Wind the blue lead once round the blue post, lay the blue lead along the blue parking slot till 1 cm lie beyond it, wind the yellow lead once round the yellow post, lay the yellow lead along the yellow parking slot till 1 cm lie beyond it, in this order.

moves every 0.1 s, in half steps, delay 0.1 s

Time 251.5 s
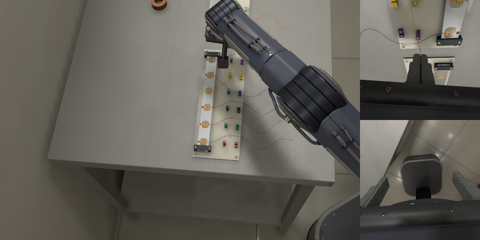C566 R593712394500600500587500548110e663639361 L503752414504594535401499515001e537671328

L453514495515434500500
L454514486515432502500
L454512476514426504500
L458508469510422505500
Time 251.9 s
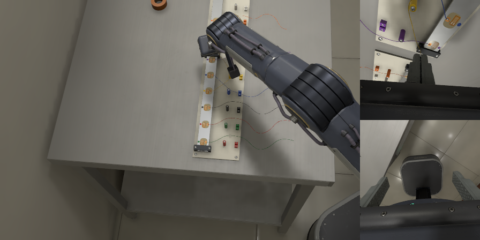C566 R593712394500600500587500548110e663639361 L494755412487590541404499472001e539668327

L462504461508420506500
L468500453506420507500
L475500449504420505500
L483498447504420505500e587504564
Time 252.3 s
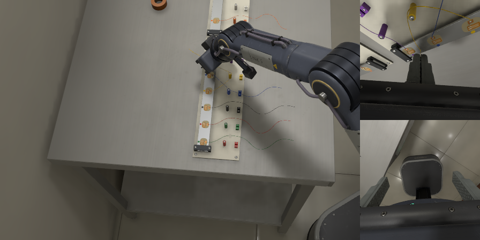C566 R593712394500600500587500548110e663639361 L486756402460587529440499420001e554662336

L490498445502418506500e588516566
L499496446502418506500e581528564
L505498453500424506500e564536556
L506498471499452504500e540528538
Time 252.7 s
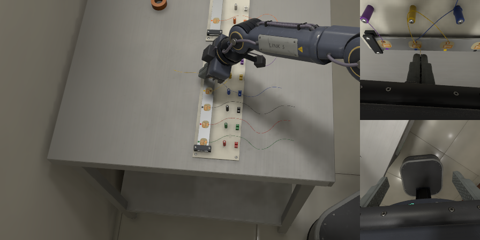C566 R593712394500600500587500548110e663639361 L485756391447585503493499400001e570666348

L503498489499482502500
hold
hold
hold
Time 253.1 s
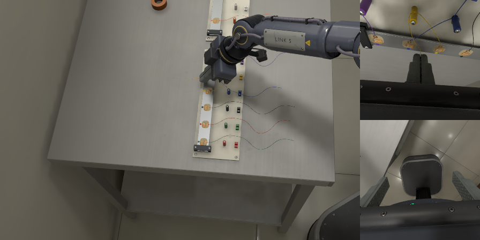C566 R593712394500600500587500548110e663639361 L485756390446584498501499400001e572668350

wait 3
L506500486501468502500
L513498471501436502500
L524494462501418502500
L533490455501416502500
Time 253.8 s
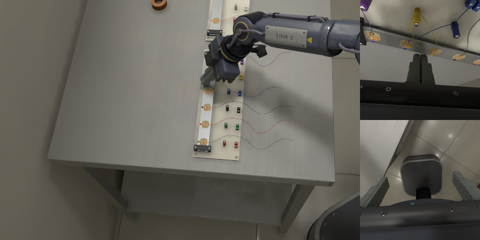C566 R593712394500600500587500548110e663639361 L486756387447584487522499402001e574672354

L544488458499414502500
L550488465499412502500
L555492474501410502500
L557498480500410500500
